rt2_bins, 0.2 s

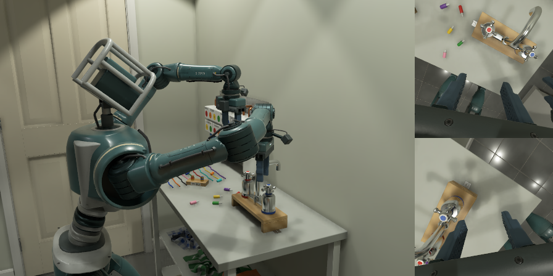R 495 -162 1027, 0 0 -100, -71 -70 0, 57. L 478 43 1142, 0 0 -100, 26 -97 0, 56. Base. Camera -88 -1172 1444, 35 91 -24, 93 -37 -3

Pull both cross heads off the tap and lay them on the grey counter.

0 144 152 120 128 128 128 124 145 137 100 128 128 156 125 128 128 128
